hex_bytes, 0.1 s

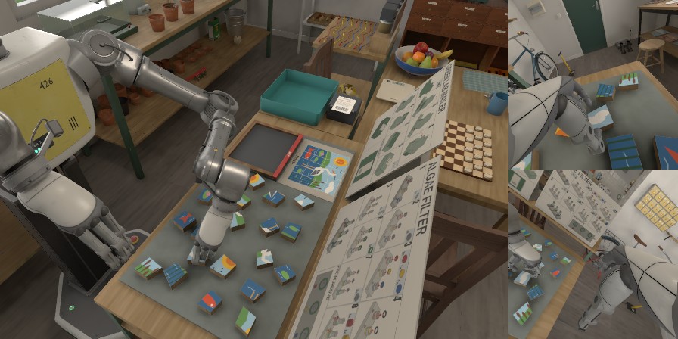R -271 492 320, 0 100 0, 89 0 -46, 104, tips 9 -10 133, 25 112 135, 7 113 135, -11 113 131. L -140 781 473, -26 96 6, 22 0 97, 32, tips 14 -17 123, 16 -84 125, 7 -47 81, -11 -44 72. Base. Camera 835, 1 70 71, 100 -1 0

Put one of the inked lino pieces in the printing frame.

80080080080080080000080080080080080080080080080080080080080F7F482C800800800B14800800800800800800800800800800800800800800800
